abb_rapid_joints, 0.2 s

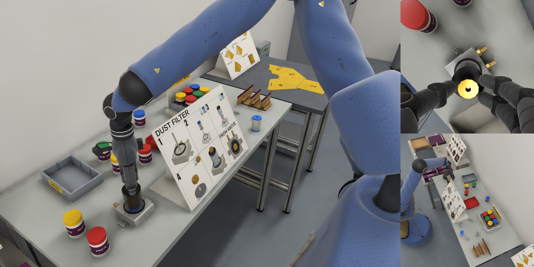R joints 148 -4 -135 106 -27 45 -129, 651 147 137, 0 1 -100, 87 -48 -1, 34, tips 0 -29 177, 15 28 178, -15 28 178. Torso joints 494. Base. Camera 46 486 774, 56 -60 -56, -73 -69 1
MoveAbsJ [148.5,-4.2,-135.3,105.7,-26.9,44.9,-129.3], vmax, fine, tool0;
g_MoveTo 33.9;
Set_thumb [0.0,-28.8,176.6];
Set_index [15.2,27.5,177.6];
Set_middle [-15.2,27.9,178.1];
Set_torso [493.6];
Set_base [0.0,0.0,0.0];

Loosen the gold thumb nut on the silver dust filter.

MoveAbsJ [145.9,-2.3,-131.5,105.0,-33.8,44.3,-106.7], vmax, fine, tool0;
g_MoveTo 34.0;
Set_thumb [0.0,-27.9,176.6];
Set_middle [-15.2,28.6,178.0];
Set_base [-0.2,0.0,0.0];
